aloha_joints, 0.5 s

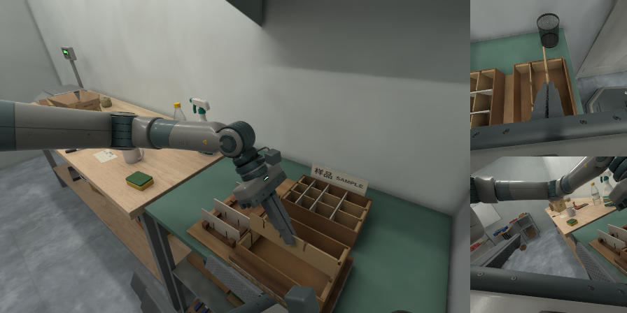R joints -4 11 6 133 -82 93 -17, 349 -60 230, -3 99 -13, 83 -5 -56, 128. L joints 63 20 -76 96 -106 61 -15, 596 -106 135, 5 -59 -80, -100 -9 0, 2. Torso joints 825. Camera 266 -288 573, 58 63 -51, 71 -70 -4
[1.099, 0.348, -1.318, 1.672, -1.844, 1.068, -0.268, 0.02, -0.076, 0.199, 0.106, 2.317, -1.436, 1.616, -0.297, 1.00, 0.825]

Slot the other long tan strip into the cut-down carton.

[1.042, 0.338, -1.341, 1.616, -1.876, 1.015, -0.320, 0.00, -0.076, 0.199, 0.106, 2.317, -1.435, 1.616, -0.297, 1.00, 0.825]
